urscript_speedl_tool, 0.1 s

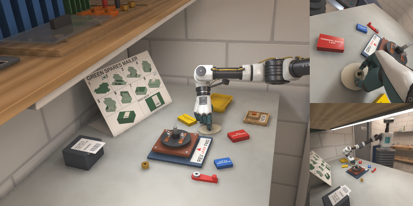R 186 739 1209, 13 99 -4, -24 -1 -97, 14, tips 15 27 124, 16 66 125, 6 45 63, -10 43 56, -22 42 51. Base. Camera 1620, -4 45 89, 100 8 0

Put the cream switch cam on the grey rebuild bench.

speedl(in_tool([0.000, 0.000, 0.000, 0.00, 0.00, 0.00]), a=5)
rq_move(255)
set_thumb([0.000, 0.000, 0.000])
set_index([0.000, 0.000, 0.000])
set_middle([0.000, 0.000, 0.000])
set_ring([0.000, 0.000, 0.000])
set_little([0.000, 0.000, 0.000])
set_base([0.000, 0.000, 0.00])
